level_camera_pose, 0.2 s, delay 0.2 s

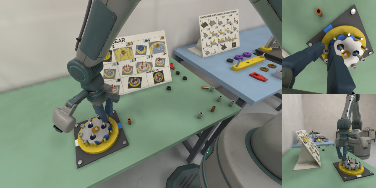R -170 440 322, -1 100 -1, -47 -1 -88, 15. Camera 499, -2 69 72, 100 4 0
R457610330499600499453499412015

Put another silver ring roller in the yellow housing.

R457610330499600499453499412030
